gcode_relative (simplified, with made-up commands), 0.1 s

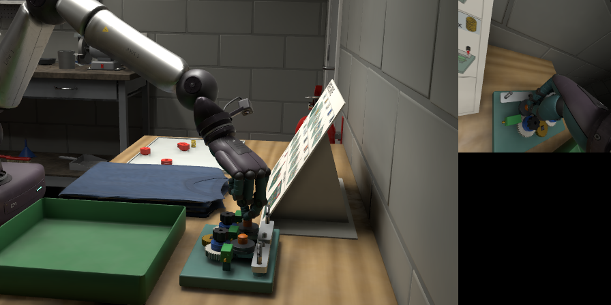R 668 -170 80, 2 0 -100, 80 -60 2, 0, tips 15 40 124, 23 48 125, 6 51 124, -10 40 63, -21 39 57. Base. Camera 733 -1094 412, -11 97 -24, 99 11 2

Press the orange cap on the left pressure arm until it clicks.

G91 G1 X0.6 Y-0.3 Z11.3 A0.0 B0.0 C0.0 S0.5
M100 (thumb) -0.5 -5.1 0.8
M100 (index) 1.0 6.3 1.5
M100 (middle) 0.1 4.6 1.2
